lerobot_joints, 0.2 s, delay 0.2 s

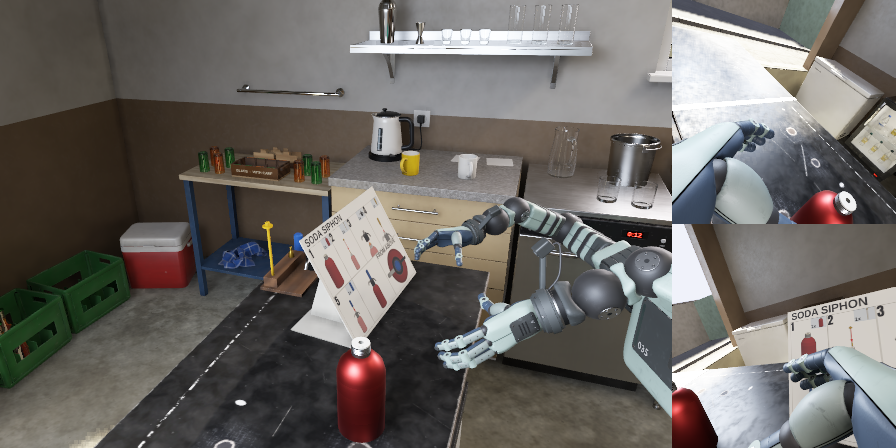R joints 152 98 54 125 37 2 -9, 492 -288 224, 44 83 -35, 90 -42 13, 81, tips 13 -10 103, 18 89 104, 3 90 105, -11 90 102. L joints 150 40 67 111 59 9 62, 557 121 323, 61 -70 -37, -68 -70 23, 81, tips 13 24 94, 18 -103 95, 3 -107 93, -11 -108 89. Torso joints 590. Base. Camera 766 791 788, -3 -92 -40, -100 4 -2
{"right_j1.pos": 151.9, "right_j2.pos": 97.7, "right_j3.pos": 54.0, "right_j4.pos": 125.1, "right_j5.pos": 37.0, "right_j6.pos": 1.5, "right_j7.pos": -9.3, "right_grip.pos": 100, "right_thumb_x.pos": 12.5, "right_thumb_y.pos": -10.3, "right_thumb_z.pos": 103.3, "right_index_x.pos": 17.8, "right_index_y.pos": 89.0, "right_index_z.pos": 104.3, "right_middle_x.pos": 3.3, "right_middle_y.pos": 89.6, "right_middle_z.pos": 105.3, "right_ring_x.pos": -10.6, "right_ring_y.pos": 89.9, "right_ring_z.pos": 102.2, "left_j1.pos": 149.8, "left_j2.pos": 39.8, "left_j3.pos": 67.2, "left_j4.pos": 111.3, "left_j5.pos": 59.3, "left_j6.pos": 9.5, "left_j7.pos": 61.9, "left_grip.pos": 100, "left_thumb_x.pos": 12.7, "left_thumb_y.pos": 24.3, "left_thumb_z.pos": 94.3, "left_index_x.pos": 17.6, "left_index_y.pos": -103.3, "left_index_z.pos": 94.5, "left_middle_x.pos": 3.3, "left_middle_y.pos": -106.8, "left_middle_z.pos": 92.9, "left_ring_x.pos": -10.7, "left_ring_y.pos": -108.4, "left_ring_z.pos": 89.4, "t1.pos": 590.2, "forward.pos": 0.0, "left.pos": 0.0, "turn_left.pos": 0.0}

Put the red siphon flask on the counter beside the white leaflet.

{"right_j1.pos": 152.0, "right_j2.pos": 97.8, "right_j3.pos": 54.1, "right_j4.pos": 125.1, "right_j5.pos": 37.1, "right_j6.pos": 1.5, "right_j7.pos": -9.3, "right_grip.pos": 100, "right_thumb_x.pos": 12.5, "right_thumb_y.pos": -10.3, "right_thumb_z.pos": 103.3, "right_index_x.pos": 17.8, "right_index_y.pos": 89.0, "right_index_z.pos": 104.3, "right_middle_x.pos": 3.3, "right_middle_y.pos": 89.6, "right_middle_z.pos": 105.3, "right_ring_x.pos": -10.6, "right_ring_y.pos": 89.9, "right_ring_z.pos": 102.2, "left_j1.pos": 134.9, "left_j2.pos": 37.4, "left_j3.pos": 60.5, "left_j4.pos": 107.4, "left_j5.pos": 39.5, "left_j6.pos": 28.1, "left_j7.pos": 48.8, "left_grip.pos": 100, "left_thumb_x.pos": 12.7, "left_thumb_y.pos": 29.4, "left_thumb_z.pos": 91.2, "left_index_x.pos": 17.6, "left_index_y.pos": -107.8, "left_index_z.pos": 91.9, "left_middle_x.pos": 3.3, "left_middle_y.pos": -108.4, "left_middle_z.pos": 92.8, "left_ring_x.pos": -10.7, "left_ring_y.pos": -108.2, "left_ring_z.pos": 89.3, "t1.pos": 590.1, "forward.pos": 0.0, "left.pos": 0.0, "turn_left.pos": 0.0}
